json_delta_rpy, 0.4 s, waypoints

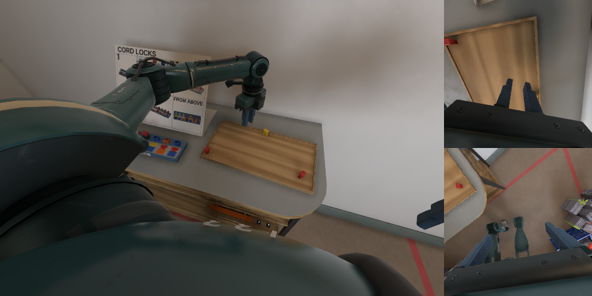R 343 -176 1032, 0 0 -100, 0 -100 0, 110. L 553 306 857, -1 0 -100, 100 -9 -1, 24. Base. Head 40 48. Camera 90 50 1281, 52 43 -74, 64 -77 0

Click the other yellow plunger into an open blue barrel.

{"right": {"position": {"x": 0.0, "y": -0.1, "z": -0.3}, "rotation": {"roll": 0.1, "pitch": 0.1, "yaw": 0.0}}, "left": {"position": {"x": 49.2, "y": -51.9, "z": -5.3}, "rotation": {"roll": 0.3, "pitch": -0.7, "yaw": -5.4}}}
